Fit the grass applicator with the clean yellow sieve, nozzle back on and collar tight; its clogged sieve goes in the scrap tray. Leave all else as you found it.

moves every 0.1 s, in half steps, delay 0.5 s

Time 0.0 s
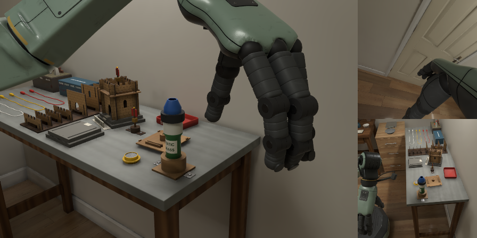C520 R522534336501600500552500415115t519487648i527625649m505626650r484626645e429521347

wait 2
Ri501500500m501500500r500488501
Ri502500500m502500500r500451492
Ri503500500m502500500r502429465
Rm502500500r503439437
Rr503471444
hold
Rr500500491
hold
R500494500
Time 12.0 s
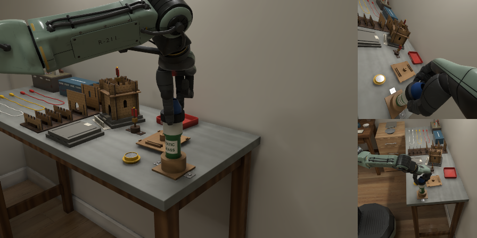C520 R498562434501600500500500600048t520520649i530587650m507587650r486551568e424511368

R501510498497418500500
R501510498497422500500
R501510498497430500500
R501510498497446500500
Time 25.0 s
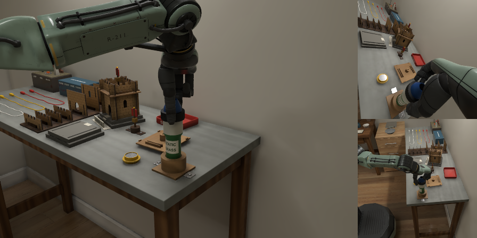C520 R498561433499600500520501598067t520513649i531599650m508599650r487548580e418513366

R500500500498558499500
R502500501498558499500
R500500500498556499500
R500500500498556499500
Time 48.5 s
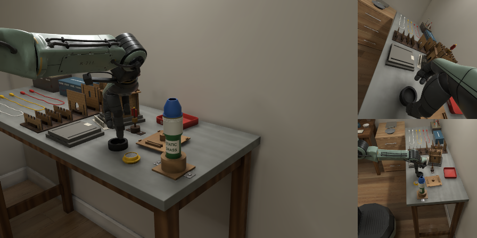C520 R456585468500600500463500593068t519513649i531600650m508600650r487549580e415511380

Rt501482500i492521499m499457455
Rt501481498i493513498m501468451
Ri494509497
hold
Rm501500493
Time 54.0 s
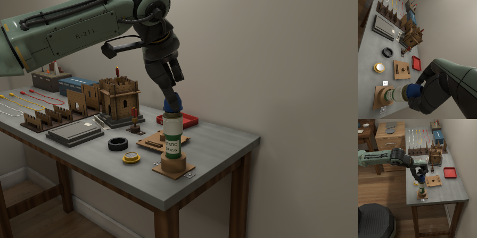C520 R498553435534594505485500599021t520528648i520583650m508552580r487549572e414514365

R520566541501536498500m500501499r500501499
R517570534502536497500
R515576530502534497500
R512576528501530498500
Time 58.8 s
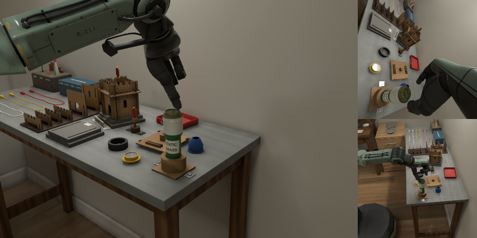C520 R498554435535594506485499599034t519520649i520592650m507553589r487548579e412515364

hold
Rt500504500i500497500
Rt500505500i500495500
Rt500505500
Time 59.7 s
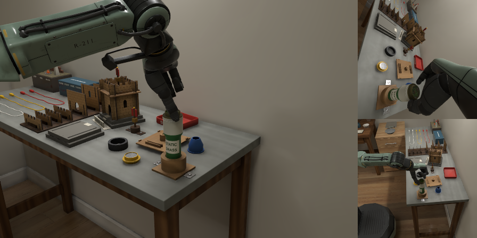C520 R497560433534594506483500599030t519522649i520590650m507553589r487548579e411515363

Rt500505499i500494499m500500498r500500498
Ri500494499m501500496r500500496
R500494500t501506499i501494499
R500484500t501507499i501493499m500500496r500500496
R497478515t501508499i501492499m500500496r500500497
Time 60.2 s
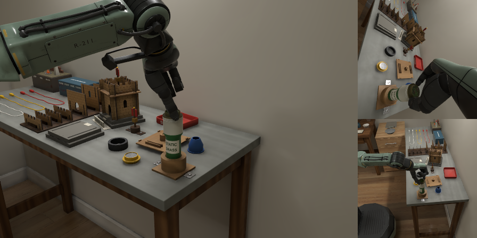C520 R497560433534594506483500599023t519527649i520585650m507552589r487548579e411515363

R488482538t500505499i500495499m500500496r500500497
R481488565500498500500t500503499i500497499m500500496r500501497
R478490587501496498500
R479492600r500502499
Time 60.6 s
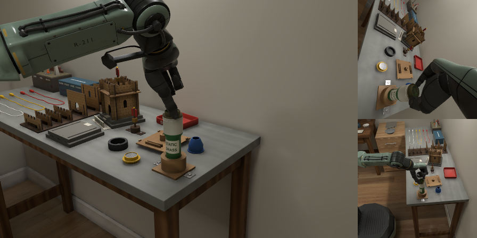C520 R497559433534594506483500599019t519529648i520582650m508553585r487548576e411515363

R484496603501496498500t500505499i501495499r500501499
R490500605501496498500t500506499i501494499m500501499r500501499
R497504605501496498500t500507499i501493499m500501498r500501498
R506508602501496498500t501508499i501492499m500501497r500501498
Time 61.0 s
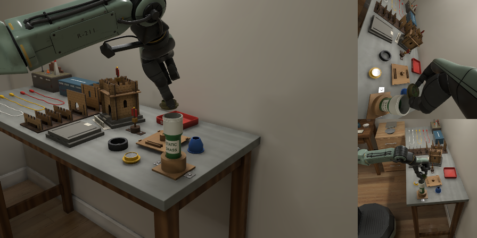C520 R493555447534594506482500598019t520529648i520582650m508553580r487549571e413514368

R512514601504496498500t501509499i501491498r500501498
R518518596504496498500
R521520585502496497500t500510499i501490498
R518518579502496497500t500510498m500500499r500500499
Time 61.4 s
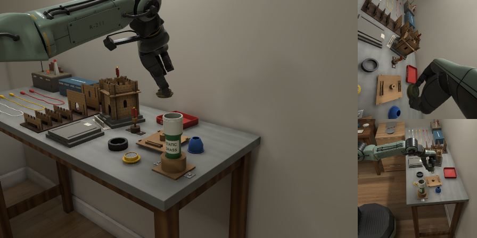C520 R491556470535593507479501598019t519529648i520582650m508553579r487551570e419510380

R512516570
R508514562503498500500
R506512558
R504510554501498498500
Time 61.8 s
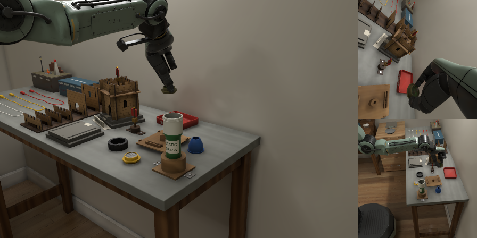C520 R494559489536593508477500597019t520530648i520581650m508554576r487552568e426503391

R501508544501498498500
R499504526
hold
Rt500508498i501491498
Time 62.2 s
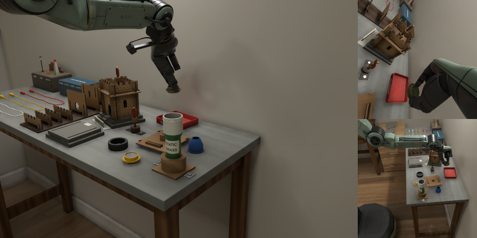C520 R496563506536593509475500597018t520530648i520581650m508554576r487551567e435489408

R501498498t500504499i501495499
Rt500503499i501496499m500500502r500500502
R502506501m500500503r500499503e502504501
R500520500m500499504e502518501
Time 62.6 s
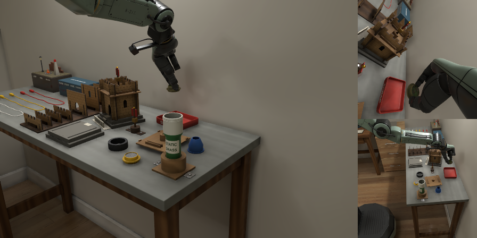C520 R496564512536593509474500597018t520530648i520581650m508554576r487551567e438481414

R500532500r500499502e500532500
R500544500e502536501
R500550500e504534505
R500548500e504534505
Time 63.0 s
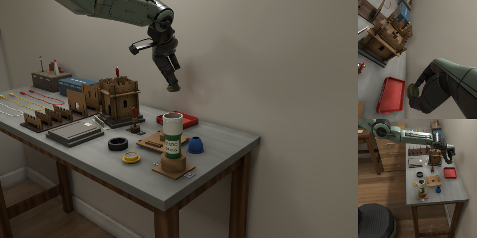C520 R496564512536593510474500597019t519529648i520581650m508554577r487551569e438482414

R502542501e502538501
R500540500e500540500
R500536500e498542499
R500536500e498542499
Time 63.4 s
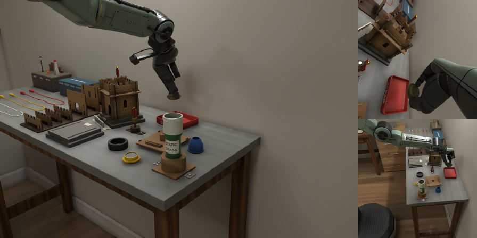C520 R496574512536593510474500597019t519529648i520581650m508553580r487550571e439489415

R500538500e500542500
R500542500e500540500
R500540500e498542499
R500530500e495550494
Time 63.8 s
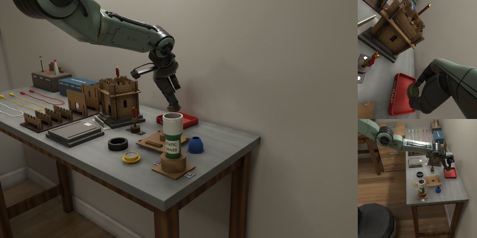C520 R496583512536593510474500597019t519529648i520581650m508553580r487550571e439497415

R500514500e495538494
hold
hold
hold
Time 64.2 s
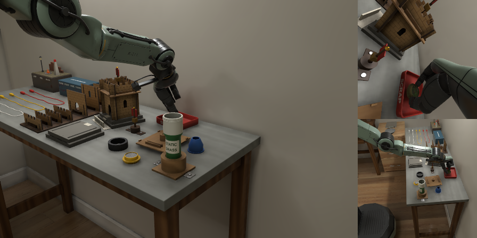C520 R496591512536593510474500597019t519529648i520581650m508553580r487550571e439504415

hold
Rm500500501r500500501
Rt500502500i500498500
Rt500499500i500501500m500500499r500500499
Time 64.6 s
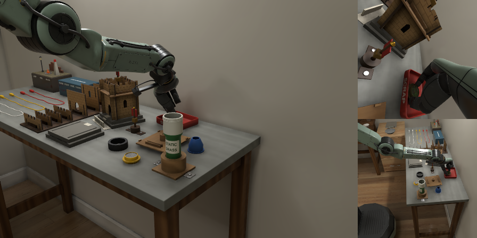C520 R497594512537593510474500597019t519529648i520581650m508553580r487550571e438511414

Rm500500499r500500499
Rt500499500i500501500
Rt500499500i500501500
Rt500498500i500502500
Rt500495500i500506500m500500501r500500501
Rt500493500i499508500m500500505r500499505
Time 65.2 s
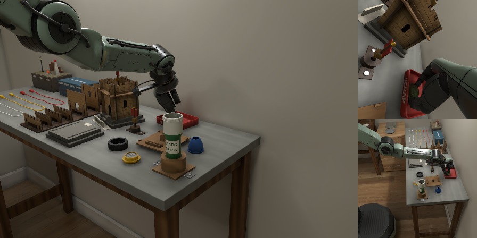C520 R496594512536593510474500597021t519528648i520583650m508553579r487550571e438511414

Rt500495500m500500507r500499506
Rm500500507r500499506
Rm500500505r500499504
Rm500500503r500499503
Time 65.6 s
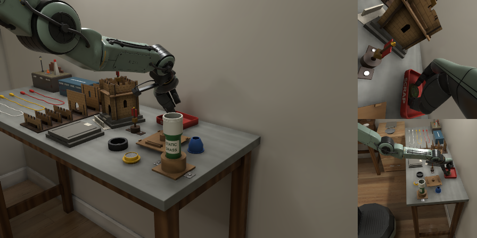C520 R496594512536593510474500597024t519526648i520585650m508553579r487550571e438511414

hold
Rm500500501
hold
hold
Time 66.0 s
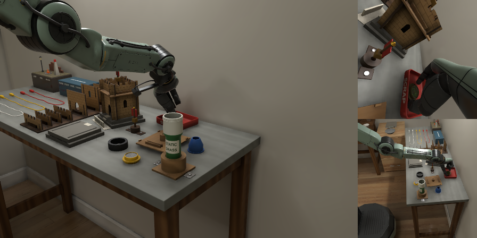C520 R496594512536593510474500597032t519521648i519591650m508552587r487549578e438511414

hold
R500492500e500490500
R500478500e500476500
R500462500e500466500
R498452499e498466496
R500450497e496466495
R500454500e500462497
R500458500e500460500
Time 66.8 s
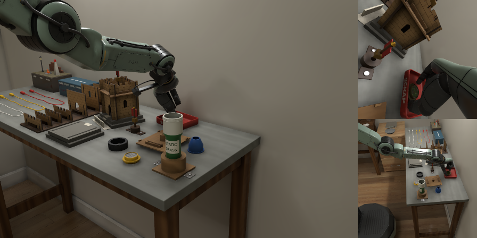C520 R497592512536593510474500597032t519521648i519592650m508552589r487548579e438509414

R500462500e502458501
R500460500e500458500
R500460500e502458501
R500460500e500458500
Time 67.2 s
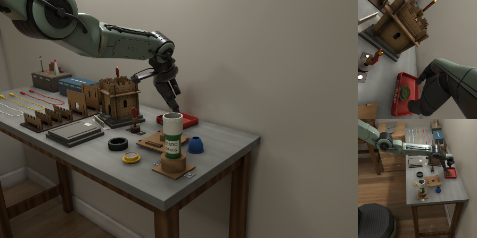C520 R496583512536593510474500597032t519521648i519592650m508552589r487548579e437503414

R500460500e500460500
R500464500e502458501
R500474500e504452505
R500486500e504468505
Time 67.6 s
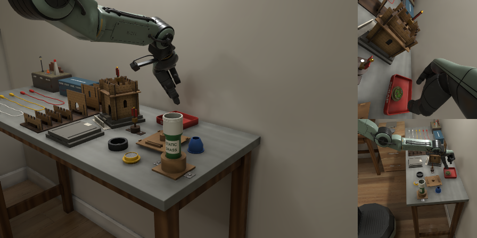C520 R496573512536593510474500597032t519521648i519592650m508552589r487548579e437492414

hold
hold
hold
hold
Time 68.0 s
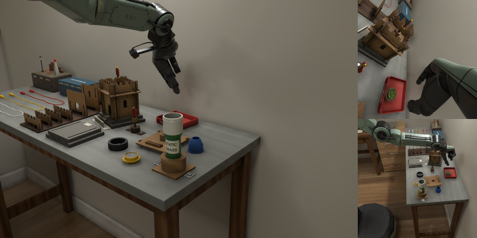C520 R496565512537593510474500597032t519521648i519592650m508552589r487548579e438482414

R493504483
R485510462500498500500
R477518445
R475518438500498500500
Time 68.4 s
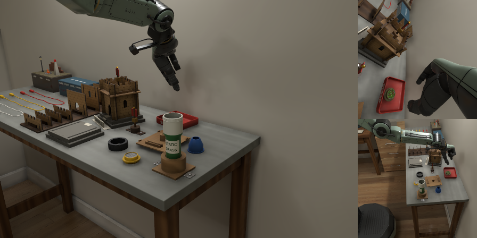C520 R496564512536593510474500597032t519521648i519592650m508552589r487548579e438481414

R471524430499496502500
R466526420499494502500
R464530411499494502500
R462530408499494502500
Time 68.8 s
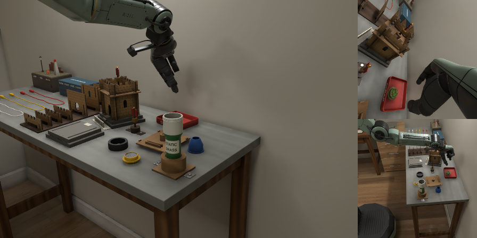C520 R494565507536593510473500596032t519521648i519592650m508552589r487548579e433491406

R462530408499494502500
R461530409498494503500
R463530410498494503500
R463530410499494502500
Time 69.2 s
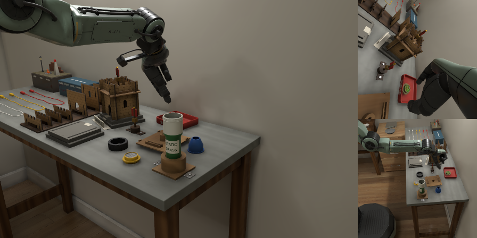C520 R488570493536593511471500596032t519521648i519592650m508552589r487548579e426501395

R463530410499496502500
R463528413499496502500
R468524424
R478520445497498500500
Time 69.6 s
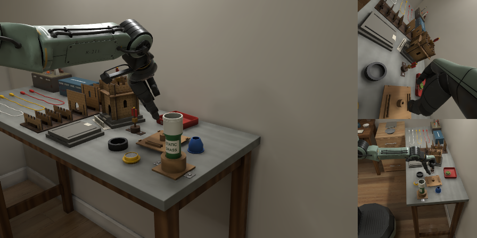C520 R480576473534593513466500594032t519521648i519592650m508552589r487548579e415511378

R486512468
R495506487
R500502497499500502500
hold
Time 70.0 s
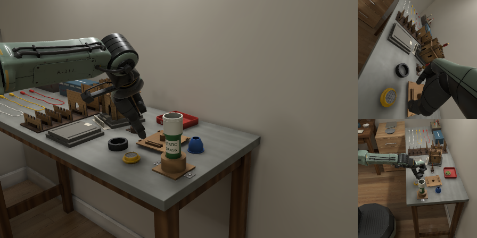C520 R471583452533593514462499593032t519521648i519592650m508552589r487548579e401517362

hold
R500512500
R499528502
R500538503
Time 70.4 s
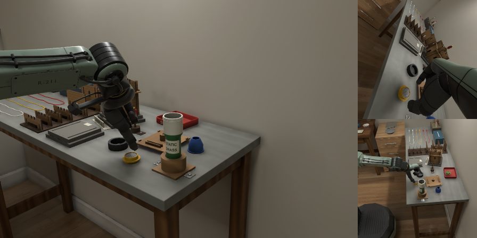C520 R468585445532594514462500592032t519521648i519592650m508552589r487548579e399517360

R499540502
R498532499
R500522500
R500510500
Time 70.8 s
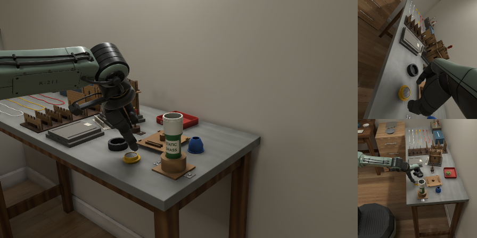C520 R468587446532594513462500592032t519521648i519592650m508552589r487548579e399517360

R500502500
hold
hold
Rt500503500i500496500
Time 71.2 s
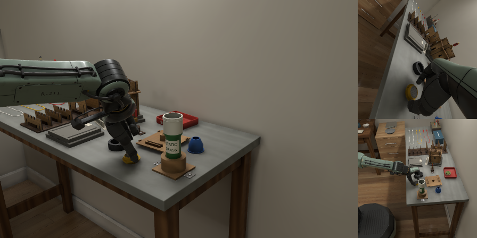C520 R468595446532594513462500592032t519521648i519592650m508552589r487548579e401517361

Rt500505500i500495500
Ri500495500
Rt500504500i500495500
Rt500503500i500495500
Rt500503500i500495500
Rt500499500i500499500
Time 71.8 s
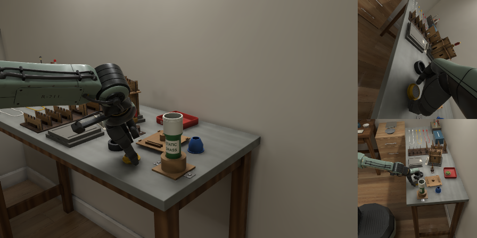C520 R468595446532594513462500592028t519523648i520589650m508552589r487548579e401517361

Rt501503500i501496499
Rt501505499i501495499m500500496r500500497
Rr500500496
R500494500i500496499
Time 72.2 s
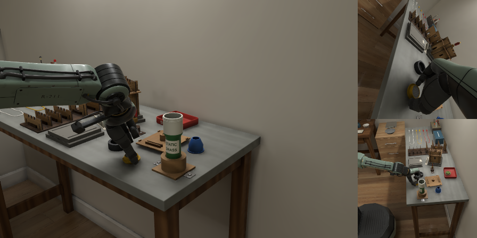C520 R468595446532594513462500592023t519526649i520584650m508552589r487548579e401517361

R500482500m500500496r500500497
R503462500500502500500r500501497
R507440497500504500500m500500497
R512424494500506500500t500503500i501496500m500500498r500501498
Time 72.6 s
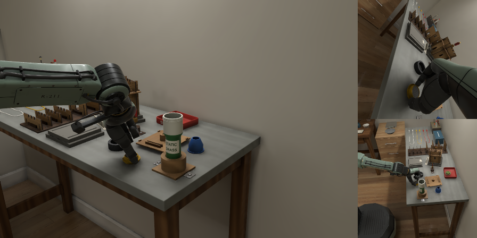C520 R468595446532594513462500592020t519528648i520582650m508552586r487548577e401517361

R520412492500510500500t500504500i501495500m500501498r500501498
R530406489500512500500t500505499i501494499m500501497r500501497
R538406485500514500500t500506499i501493499m500500497r500501497
R547412482499514502500t500507498i501493498m500500497r500501497
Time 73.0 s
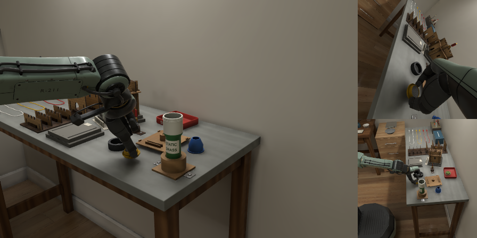C520 R469587446532594513463500593019t520529648i520581649m508552582r487549573e399517360

R556418476497514500500t500509498i501492498m500501497
R565436470498512499500r500501498
R576462468500512500500t500510499i501491498
R571486472
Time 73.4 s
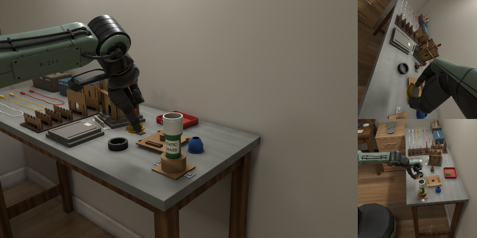C520 R475567443533594511471499596019t520529648i521580650m508553579r487550570e399517359

R555498480498504499500t501508499i501492499
R534502490498504499500t501507499i501493499m500500499
R512500496t501505499i501494499
Rt500503499i500496499m500499501r500500501
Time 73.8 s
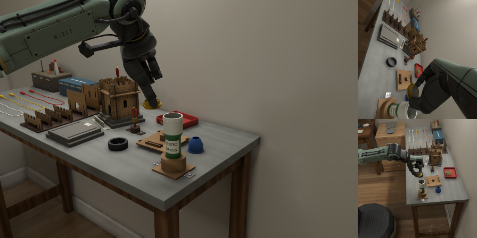C520 R489553436534594507481499598019t519529648i521580650m508554576r487551568e407516362

Rm500499503r500499503
R500500500m500499504
R500508500r500499503
R500520500
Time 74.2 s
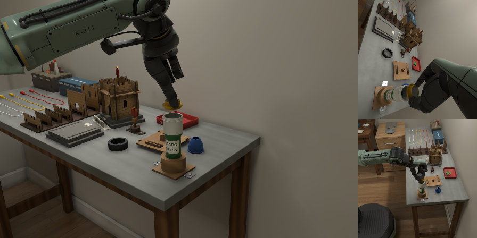C520 R497553433534594506483500599019t520529649i520581650m508554576r487551567e412515364

R497526500
R497522500
R500518500
R500516500
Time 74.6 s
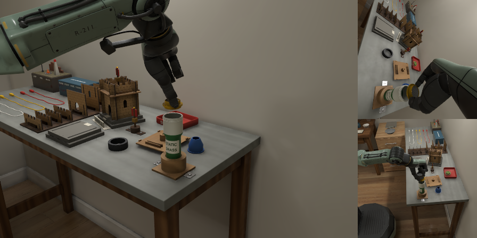C520 R497554433534594506483500599019t520529648i520581650m508553579r487550570e412515364

R500510500
R500504500
hold
hold
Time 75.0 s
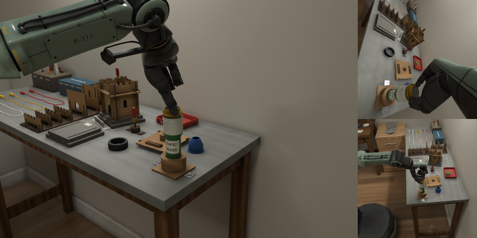C520 R497558433534594506483500599019t520529648i520581650m508553579r487550571e411515363

Ri501497499m500500501
Rt500501500i500499500
Rt500499500i500501500m500500499
Rm500500499
Rt500499500i500501500
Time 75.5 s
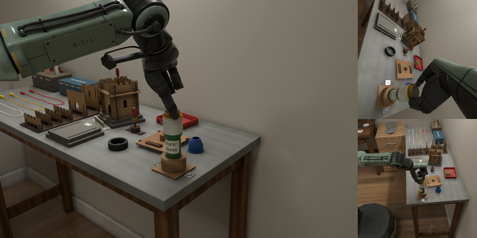C520 R497560433534594506483500599019t520529648i520581650m509553580r487550571e411515363

Rt500499500i500501500
Rt500496500i499503500
Rt500492500i499509500m500500503r500499502
Rt500490500i499514500m500499507r500499505
Ri500511500m499500507r500499506
Rt500497500i500505500m499500506r500499505
Rm500500504r500499504
R500496500i500499500m500500503
R500482503
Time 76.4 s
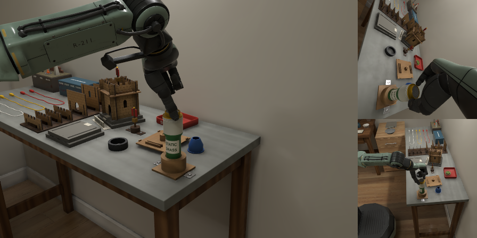C520 R497560433534594506483500599032t519521648i519590650m509553582r487549573e411515363

R504466508500504500500
R516460526500512500500
R528466547500520500500
R538490561500526500500
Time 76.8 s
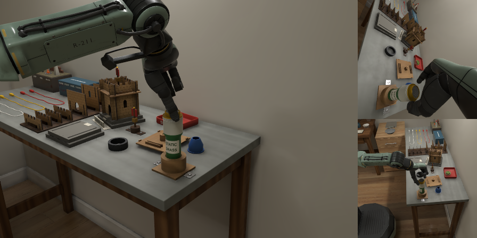C520 R497560433534594506483500599037t519517648i519595650m508552588r487548579e411515363

R542516569500532500500
R536538564500534500500
R530550555501534498500
R522560545502534497500
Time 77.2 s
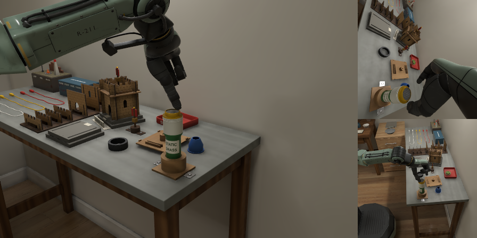C520 R499553437535594504489500599037t519517648i519595650m508552589r487548580e413514365

R518568540502534497500
R515578535501534498500
R513582531501530498500
R507568522501520498500
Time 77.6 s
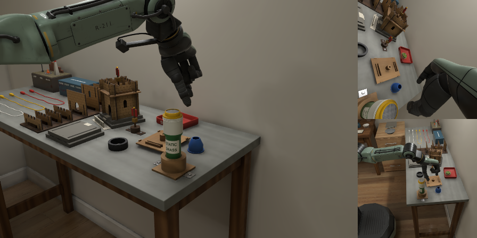C520 R509559452533594493517501599037t519518648i519595650m508552589r487548580e420511375

R502546514501512498500
R499522504
R498508499
hold
